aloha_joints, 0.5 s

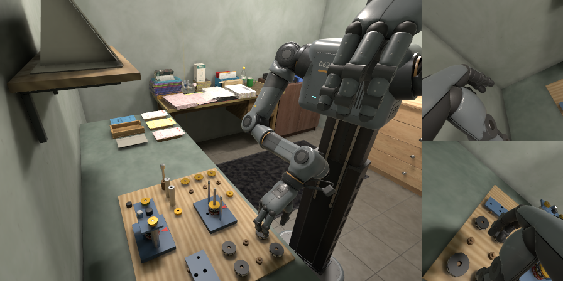R joints 23 15 -67 102 -11 -92 86, 457 42 119, 1 1 -100, 98 -22 1, 58, tips 16 9 124, 27 84 125, 6 84 125, -13 40 67. L joints 154 73 -131 112 107 -57 56, 580 181 586, 0 0 -100, -100 -1 0, 96, tips 17 13 122, 29 -106 123, 6 -107 125, -18 -107 121. Torso joints 828. Base. Camera 918 281 674, -57 -66 -48, -76 65 1
[2.683, 1.277, -2.293, 1.959, 1.862, -0.994, 0.972, 1.00, 0.017, 0.013, 0.122, 0.029, -0.106, 0.123, 0.006, -0.107, 0.125, -0.018, -0.107, 0.121, 0.404, 0.269, -1.175, 1.778, -0.185, -1.607, 1.498, 0.61, 0.016, 0.009, 0.124, 0.027, 0.084, 0.125, 0.006, 0.084, 0.125, -0.013, 0.040, 0.067, 0.828, 0.000, 0.000, 0.000]

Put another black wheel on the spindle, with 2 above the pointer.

[2.682, 1.280, -2.294, 1.961, 1.861, -0.992, 0.971, 1.00, 0.017, 0.013, 0.122, 0.029, -0.106, 0.123, 0.006, -0.107, 0.125, -0.018, -0.107, 0.121, 0.390, 0.201, -1.236, 1.573, -0.226, -1.476, 1.597, 0.61, 0.017, 0.009, 0.124, 0.027, 0.083, 0.125, 0.006, 0.084, 0.125, -0.013, 0.040, 0.067, 0.829, 0.000, 0.000, 0.000]
